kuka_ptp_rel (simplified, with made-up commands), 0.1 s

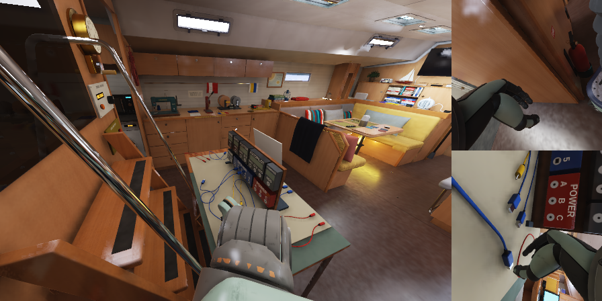R joints -9 2 59 108 2 -128 72, -20 -566 872, -61 26 -75, -38 -92 0, 13, tips 13 21 104, 13 57 105, 5 36 62. L joints -26 32 -26 73 11 2 14, 134 341 609, 0 -1 -100, -98 17 0, 22, tips 12 -22 104, 18 -57 105, 4 -57 105. Torso joints 352. Base. Head -75 27. Camera 30 -88 1511, 21 -86 -47, -97 -26 3

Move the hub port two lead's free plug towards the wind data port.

R: PTP_REL {A1 -0.09, A2 -0.04, A3 -0.17, A4 -0.41, A5 -0.14, A6 0.39, A7 0.22}
R: GRIP(12.7)
L: GRIP(22.9)
